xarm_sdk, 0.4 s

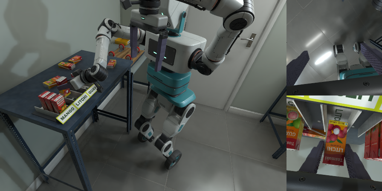R 637 -203 91, 43 -76 -49, 87 50 -1, 49. L 412 157 312, 0 0 -100, 0 -100 0, 128. Base. Camera 799 561 573, -55 -57 -61, -75 66 6
right.set_servo_cartesian([636.9, -202.5, 91.3, -179.2, 60.4, 120.5])
right.set_gripper_position(326)
left.set_servo_cartesian([412.5, 157.2, 312.1, 180.0, -0.1, 0.1])
left.set_gripper_position(850)
base.move(0.0, 0.0, 0.0)

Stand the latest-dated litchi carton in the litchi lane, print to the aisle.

right.set_servo_cartesian([637.9, -206.8, 72.3, -179.3, 60.3, 120.4])
right.set_gripper_position(314)
left.set_servo_cartesian([412.1, 157.1, 312.3, 179.9, -0.1, 0.1])
base.move(-0.2, 0.0, 0.0)
